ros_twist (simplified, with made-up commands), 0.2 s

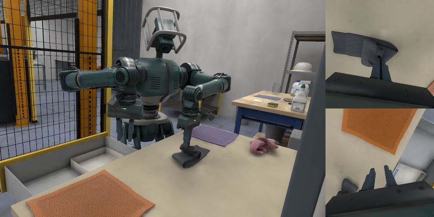R 486 -346 296, 1 0 -100, -53 -85 -1, 26. L 484 -78 235, 0 0 -100, 43 -90 0, 3. Base. Camera 1120 -565 568, -85 48 -24, 47 88 8

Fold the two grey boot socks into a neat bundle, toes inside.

right_twist: {linear: {x: -0.001, y: -0.002, z: 0.001}, angular: {x: 0.00, y: 0.00, z: -0.35}}
right_gripper: {position: 0.026}
left_twist: {linear: {x: 0.016, y: -0.031, z: -0.053}, angular: {x: 0.00, y: 0.00, z: 0.00}}
left_gripper: {position: 0.005}
cmd_vel: {linear: {x: 0.000, y: 0.000}, angular: {z: 0.00}}
